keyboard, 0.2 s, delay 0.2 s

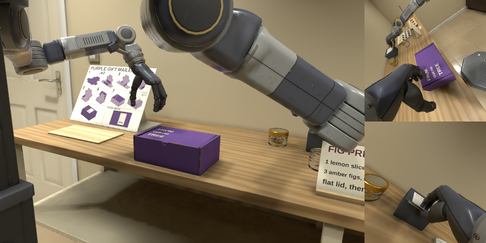R 488 241 891, 28 82 51, 39 -58 72, 2, tips 15 39 124, 21 57 126, 4 57 126, -13 54 122, -27 53 109. L -122 167 913, -12 99 -2, -91 -11 39, 73, tips 15 -3 124, 21 -91 126, 4 -91 126, -12 -91 122, -28 -92 108. Base. Camera 329, 0 23 97, 100 -2 0

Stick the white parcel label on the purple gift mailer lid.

R> a1 r3 x2 thumb 0 2 -1 index 0 -2 -1
